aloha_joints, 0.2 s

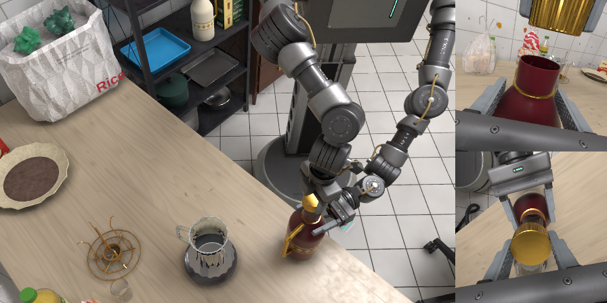R joints 105 10 -131 65 -60 29 -146, 647 -197 300, 0 0 -100, 92 40 0, 52. L joints 53 -10 -103 30 24 24 -107, 651 -195 199, 42 -90 -6, -91 -42 -1, 75. Torso joints 829. Camera 1117 -413 1151, -60 -1 -80, 1 100 -1
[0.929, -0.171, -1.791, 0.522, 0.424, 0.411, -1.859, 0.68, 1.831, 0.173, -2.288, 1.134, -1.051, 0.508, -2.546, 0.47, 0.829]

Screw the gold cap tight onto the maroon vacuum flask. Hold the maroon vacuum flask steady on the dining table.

[0.924, -0.182, -1.790, 0.491, 0.404, 0.430, -1.855, 0.60, 1.806, 0.143, -2.326, 1.109, -1.002, 0.516, -2.661, 0.39, 0.828]
